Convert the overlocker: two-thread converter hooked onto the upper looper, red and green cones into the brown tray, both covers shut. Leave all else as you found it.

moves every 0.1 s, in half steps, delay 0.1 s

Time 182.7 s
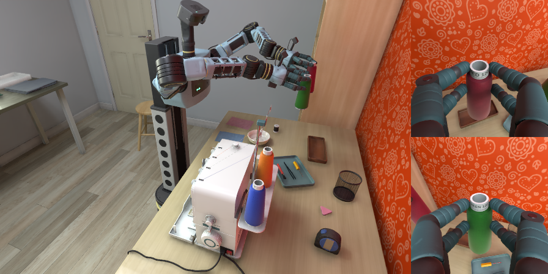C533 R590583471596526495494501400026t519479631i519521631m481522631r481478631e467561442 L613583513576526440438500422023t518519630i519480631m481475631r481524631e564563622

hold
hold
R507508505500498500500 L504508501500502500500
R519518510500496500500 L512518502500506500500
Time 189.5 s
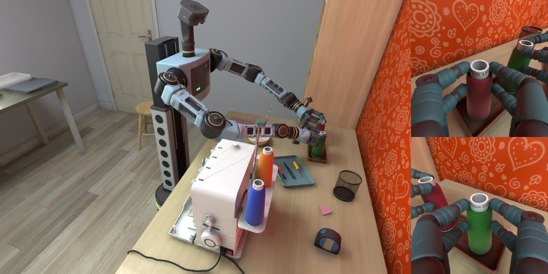C533 R629657483595528516517500401026t518479631i519521631m481522631r481478631e502626464 L640657511552527419416500446023t519520631i519480631m481476631r481524631e568622616

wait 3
Rt500511497i501482494m501481493r501519493 Lt500489497i500518493m500520493r500480493
Rt500504499i500494498m500493498r500507498 Lt500496499i500506498m500507498r500493498
Rt500499500i500501500m500501500r500499500 Lt500501500i500499500m500499500r500501500
Rt500497500i500503500m500503500r500497500 Lt500503500i500497500m500497500r500503500
Rt500495500i500504500m500505500r500495500 Lt500505500i500496500m500495500r500505500
Rt500489500i500510500m500510500r500490500 Lt500512500i500488500m500490500r500510500
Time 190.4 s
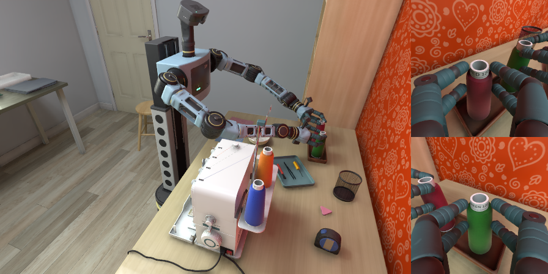C533 R629657483595528516517500401031t518477631i519524631m481525631r481475631e502626464 L640657511552527419416500446028t519522631i519478631m481473631r481526631e568622617

Rt500491500r500492500 Lm500492500r500508500
Rt500494500i500506500m500505500r500495500 Lt500507500i500493500m500497500r500503500
Rt500499500m500501500 Lt500502500m500501500
hold
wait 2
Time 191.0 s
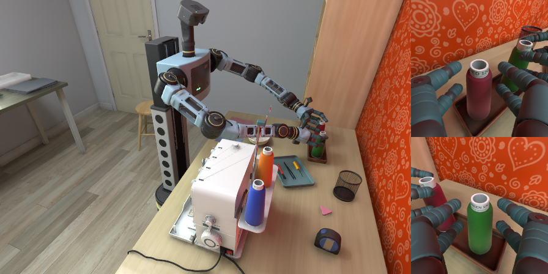C533 R629657483595528516517500401048t518468631i519532631m481533631r481468631e502626464 L640657511551527419416500446048t519533631i519468631m481467631r481533631e568622617

R494498501 L496498501
R486494500 L491492509
R473490497 L483486522
R451480492 L468476545
R430468489500500500500 L452466563502500502500
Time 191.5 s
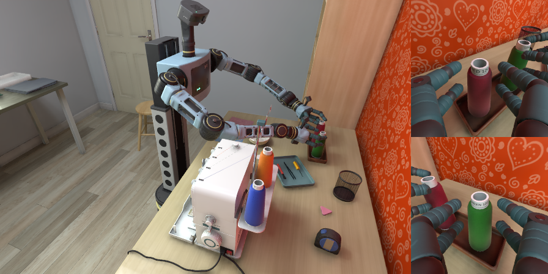C533 R627657483595528516516500401048t518468631i519532631m481533631r481468631e500627463 L639656513552527419416500446048t519533631i519468631m481467631r481533631e567622619

R409464486501504506500 L429458572509500507500
R395462486502508512500 L410454570518500512500e472462596
R389466484503516520500 L391454563526502517500
R389472484504520528500 L380456556533502522500
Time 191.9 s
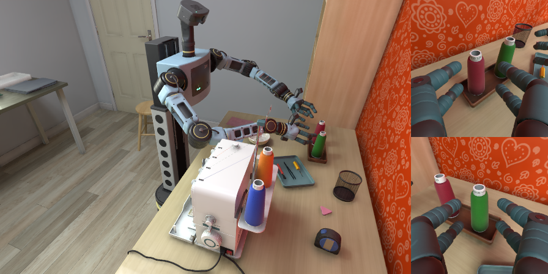C533 R611651481594532513513501401048t518468631i519532631m481533631r481468631e488632454 L627649526551534421416499446048t519533631i519468631m481467631r481533631e563620634

R389476484502524532500 L374456551540502525500
R391478484502526534500 L372458551542502527500
R389480484503526536500 L375462549540502525500
R391480484505526536500 L387464545535502524500
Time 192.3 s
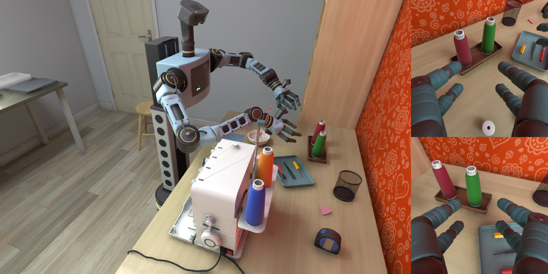C533 R595648478589546502501503400048t518468631i519532631m481533631r481468631e476632447 L609643534546554429416500446048t519533631i519468631m481467631r481533631e559610645

R391480486503526538500 L412472534529502518500
R391480486503526538500 L438480522522502513500
R391480486503526538500 L465490513
R393480484503526538500 L483496506
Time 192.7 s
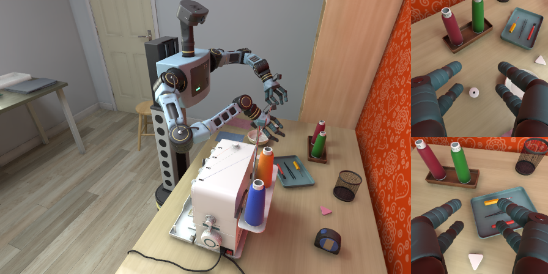C533 R574644475575565490483504402048t518468631i519532631m481533631r481468631e470628442 L593638541538571440416500446048t519533631i519468631m481467631r481533631e558605649

R401480485502526534500
R410484488502522532500
R430488491503518526500
R451492492502512518500 L498498500
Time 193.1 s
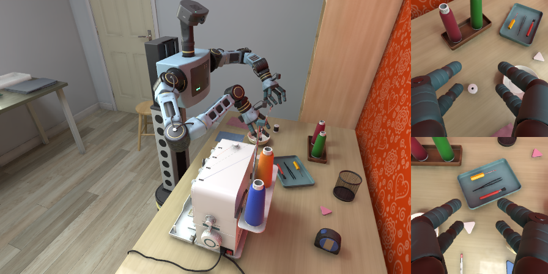C533 R558641472560578482469501405048t518468631i519532631m481533631r481468631e467624439 L591638541537572441416500446048t519533631i519468631m481467631r481533631e558604649

R473494495
hold
hold
hold
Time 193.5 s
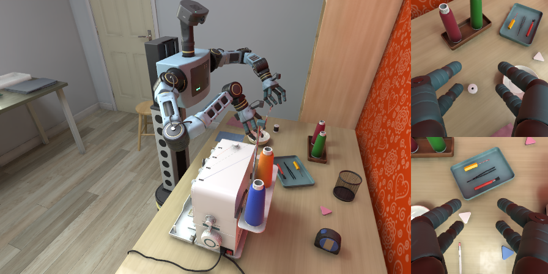C533 R553641472555581480465500406048t518468631i519532631m481533631r481468631e467622438 L591638541537572441416500446048t519533631i519468631m481467631r481533631e558604649

R498500500500500502500
hold
hold
hold
hold
